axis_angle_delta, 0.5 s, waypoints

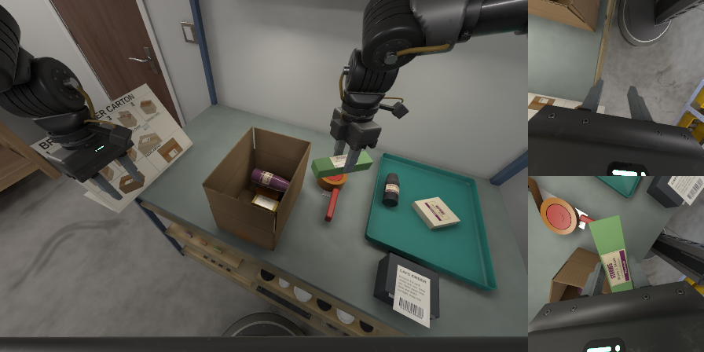R 484 -196 1131, -12 -2 -99, -97 -23 13, 41. L 399 298 1146, -5 -9 -99, -91 42 1, 44. Base. Head 0 49. Camera 128 1 1491, 65 0 -76, 0 -100 0

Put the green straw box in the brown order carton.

right position: -0.2 19.9 -0.6; rotation: 0.01 0.09 -1.00 34.1; gripper: 3.0
left position: 0.0 -0.1 0.0
base: 0.0 0.0 0.0
